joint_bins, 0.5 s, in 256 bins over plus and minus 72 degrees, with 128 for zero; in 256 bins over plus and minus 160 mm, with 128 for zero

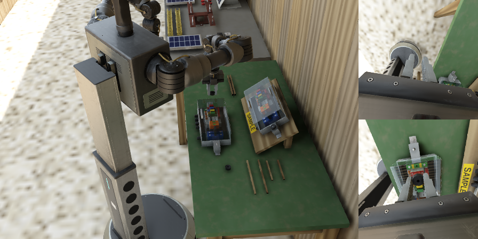R joints 85 2 -108 87 -71 -4 -63, 486 -23 153, 0 0 -100, 85 -53 0, 25. L joints 102 55 -118 129 -71 -6 35, 395 350 231, 0 0 -100, 81 -59 0, 19. Torso joints 922. Base. Camera -591 -1209 1329, 45 62 -65, 78 -62 -5

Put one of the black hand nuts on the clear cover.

118 113 120 94 137 133 110 0 128 128 128 128 128 128 128 43 128 128 128 128
